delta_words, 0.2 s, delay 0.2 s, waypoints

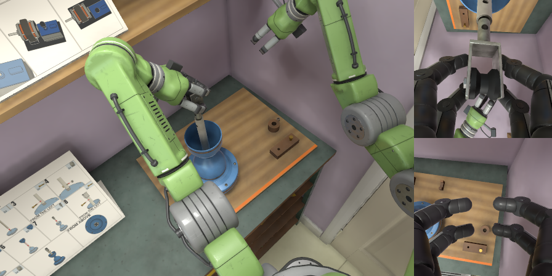R 100 544 705, -43 82 39, 68 0 73, 23, tips 18 -19 131, 18 19 131, -18 19 130, -18 -19 130. L -84 511 485, 48 78 40, -64 0 77, 30, tips 19 22 146, 18 -23 146, -18 -4 146, -18 5 145. Base. Camera 1786, -10 82 57, 99 12 0

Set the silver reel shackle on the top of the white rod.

R near 1 ccw 1 close 1t500500500i500500500m500500500r500500500 L down 11 near 1 tipaway 0 close 15t500470484i501543476m501538471r500463471 B500500500
